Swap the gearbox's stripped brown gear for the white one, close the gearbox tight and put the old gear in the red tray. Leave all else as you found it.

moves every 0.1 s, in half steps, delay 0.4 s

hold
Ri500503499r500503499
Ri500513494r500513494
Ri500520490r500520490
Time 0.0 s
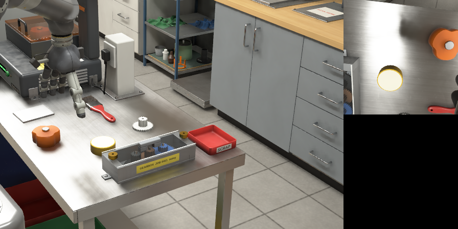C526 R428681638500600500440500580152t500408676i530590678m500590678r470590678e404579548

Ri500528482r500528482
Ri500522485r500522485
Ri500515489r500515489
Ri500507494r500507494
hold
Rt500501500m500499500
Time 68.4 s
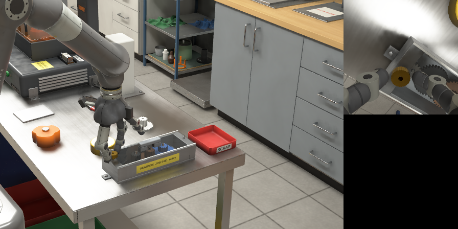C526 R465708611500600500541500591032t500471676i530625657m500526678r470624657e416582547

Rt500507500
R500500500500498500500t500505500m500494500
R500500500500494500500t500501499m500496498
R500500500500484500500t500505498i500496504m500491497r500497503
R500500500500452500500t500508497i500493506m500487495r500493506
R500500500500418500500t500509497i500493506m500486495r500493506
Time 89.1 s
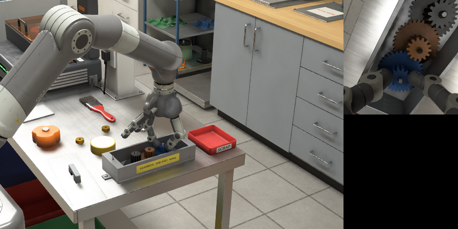C526 R501714634500600500413500550020t500476675i530619662m500520678r470614666e447604563

R498472502i500497502
R489476512i500495503
R479484527500502500500
R464492549t500508497i500497501
R449500567500502500500i500498501
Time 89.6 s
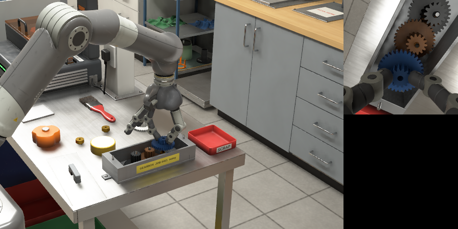C526 R501707634500600500413500550020t500477676i530606671m500520678r470609670e445601562

R440512579500504500500i500498501
R439522583500506500500i500496502
R449540567
R462552549500502500500
R479554527
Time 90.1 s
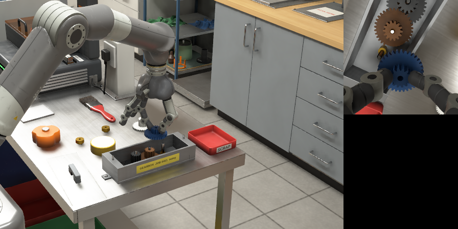C526 R495703642500600500414500551020t500477675i530602674m500520678r470607671e442602567

R489548512502502500500i500498501
R496536503
R500524500
R502516500
R500510500
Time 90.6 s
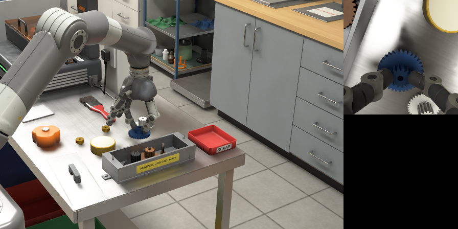C526 R482714661500600499416501554020t500477675i530598675m500520678r470607671e440610578

R500504500
hold
hold
R500500498t500504499m500494498
Rt500499500m500499500
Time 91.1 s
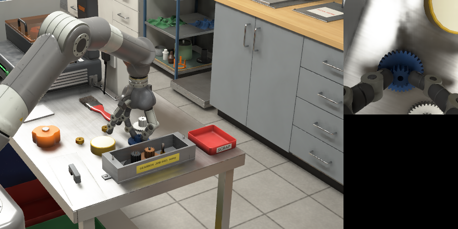C526 R481721661500600500416500555020t500477675i530597676m500520678r470607671e442612580

Rt500498500m500501500
R500498500t500497500m500502500
R500484500t500496500m500504500
R500466498
R503446490i500508496m500504500r500505497
R507434479500498500500i500516491r500510493
R514442454t500499500i500521487
R523458428498496500500t500499500i500518487r500508494
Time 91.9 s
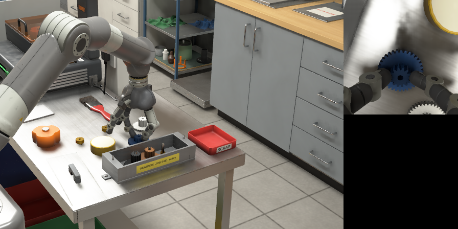C526 R481720661500600500416500555026t500474676i530597676m500523678r470607671e441612579

R530476407i500512490r500506495
R532492397500496502500i500505496r500505495
R529506403500496502500r500505496
R524514422498496500500r500505496
R516522451i500505496r500507494
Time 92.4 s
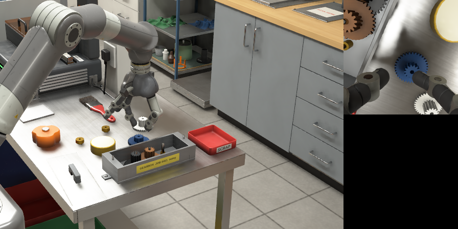C526 R484706651501600500415500553032t500472676i530617664m500527678r470616664e439602570

R507528477i500504496
R503532492
R500530498
R500522500
R500514500
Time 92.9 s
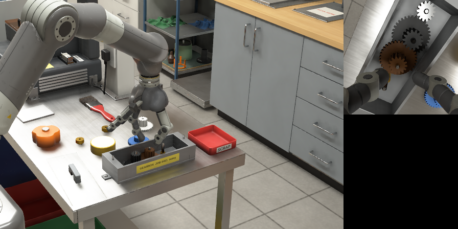C526 R491707629500600500413500550032t500471676i530621660m500527678r470622659e439595557

R500508500
hold
hold
hold
Rt500508500m500492500
